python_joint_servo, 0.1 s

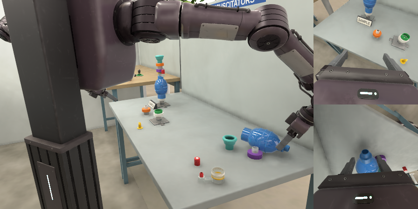R joints 75 71 -120 48 -51 53 1, 397 -568 774, 11 48 -87, -97 23 0, 66. L joints -17 98 -32 123 10 -15 -100, 456 315 861, 72 -25 -64, -32 -95 0, 110. Torso joints 719. Base. Camera -484 -562 1172, 82 49 -28, 50 -86 -6
right.servo_j([1.311, 1.234, -2.088, 0.841, -0.895, 0.928, 0.011])
right.gripper.move(0.066)
left.servo_j([-0.297, 1.718, -0.559, 2.154, 0.170, -0.269, -1.743])
left.gripper.move(0.110)
torso.move(0.719)
base.move(0.000, 0.000, 0.000)

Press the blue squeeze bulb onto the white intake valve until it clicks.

right.servo_j([1.250, 1.212, -2.067, 0.812, -0.842, 0.939, 0.035])
left.servo_j([-0.297, 1.718, -0.560, 2.154, 0.170, -0.269, -1.743])
